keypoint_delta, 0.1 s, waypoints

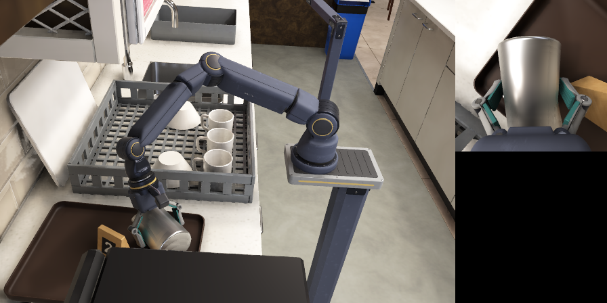R -117 768 682, 30 91 -29, -78 6 -62, 96. Camera 806, 3 60 80, 100 -5 0

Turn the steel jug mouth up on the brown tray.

R493505509512491485512490484
